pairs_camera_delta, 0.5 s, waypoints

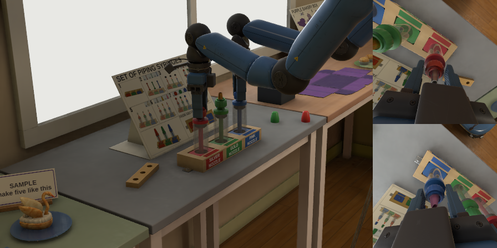R 172 -96 1884, 4 94 33, 13 32 -94, 45. L 41 -39 1725, 3 94 33, -27 32 -91, 45. Base. Camera 1554, -3 -94 -33

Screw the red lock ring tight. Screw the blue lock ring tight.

R: rotation rx=-2.6 ry=-60.6 rz=-20.4 | L: position x=+0 y=+0 z=+0 rotation rx=-1.8 ry=-60.5 rz=-21.2 | base forward=+0 left=+0 turn_left=+0.0
